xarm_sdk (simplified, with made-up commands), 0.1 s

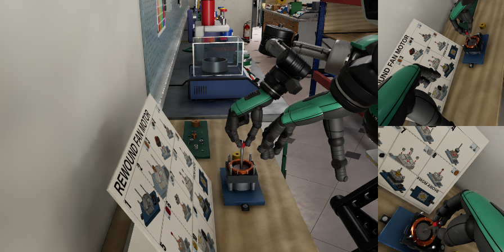R 461 2 997, 4 1 -100, 100 -4 4, 6, tips 15 37 124, 24 57 125, 7 58 125, -10 43 56, -22 42 51. L 400 282 1094, 1 -1 -100, -71 71 -1, 96, tips 15 12 123, 21 -106 124, 4 -106 125, -13 -107 122, -28 -104 102. Base. Camera 573 762 1363, 3 -92 -39, -100 -2 -3
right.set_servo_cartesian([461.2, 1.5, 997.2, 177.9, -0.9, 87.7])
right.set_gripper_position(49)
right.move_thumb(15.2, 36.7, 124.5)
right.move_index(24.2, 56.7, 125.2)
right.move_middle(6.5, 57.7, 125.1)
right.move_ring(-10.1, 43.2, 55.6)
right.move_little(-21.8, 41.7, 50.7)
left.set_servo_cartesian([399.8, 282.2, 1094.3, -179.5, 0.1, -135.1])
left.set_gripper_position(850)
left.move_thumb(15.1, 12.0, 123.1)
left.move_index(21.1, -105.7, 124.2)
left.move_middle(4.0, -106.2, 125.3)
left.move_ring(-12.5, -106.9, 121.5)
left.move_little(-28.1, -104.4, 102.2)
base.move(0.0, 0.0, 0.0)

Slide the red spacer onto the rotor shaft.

right.set_servo_cartesian([461.4, 1.6, 973.8, 177.9, -0.9, 87.6])
right.set_gripper_position(0)
right.move_thumb(16.0, 45.8, 121.6)
right.move_index(23.0, 52.5, 124.2)
right.move_middle(6.3, 52.8, 123.1)
right.move_ring(-10.2, 43.5, 55.3)
right.move_little(-21.4, 41.7, 50.7)
left.set_servo_cartesian([399.9, 282.1, 1094.2, -179.5, 0.1, -135.1])
base.move(0.1, -0.1, 0.0)
